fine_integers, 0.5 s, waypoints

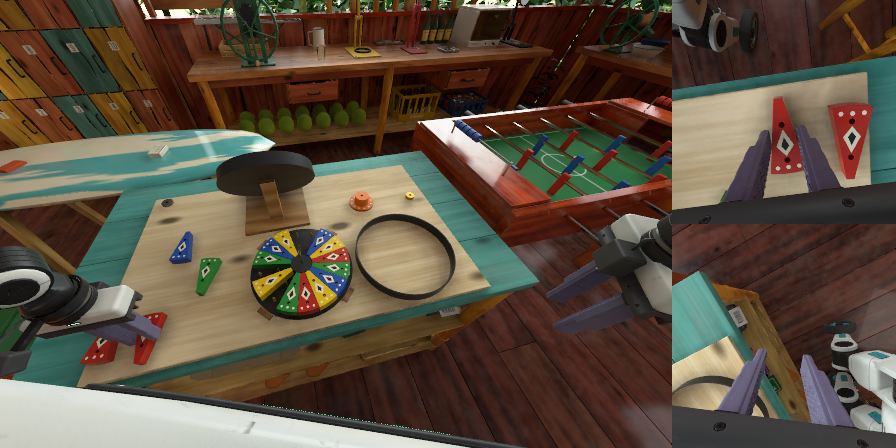R 329 -349 183, 0 0 -100, -96 27 0, 45. L 232 434 44, 0 0 -100, -34 94 0, 34. Base. Head 7 49. Camera 148 9 558, 65 8 -75, 12 -99 0
32940,-34906,18295,-19026,24963,31,4458,23235,43435,4371,5477,-30897,-32,3377,0,0,0,1201,8513

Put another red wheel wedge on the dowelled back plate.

32937,-34909,18297,-19026,24963,32,4458,25427,41450,9127,5491,-30902,-42,0,-1,-1,-1,1197,8513
